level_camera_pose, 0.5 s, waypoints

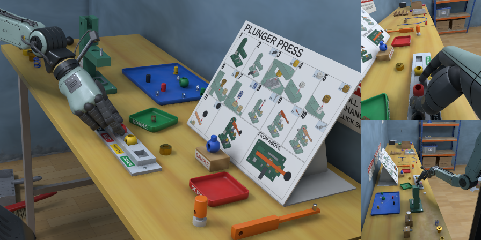R -117 584 1279, 63 77 10, 16 0 -99, 25, tips 20 25 148, 20 86 150, 8 54 76, -13 51 67. Camera 623, 2 40 91, 100 -6 0
R471646570563577510516500401025t500500500i500500500m500500500r500500500

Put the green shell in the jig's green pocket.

R473629575573568508512500401022t500501500i500499500m500499510r500497511
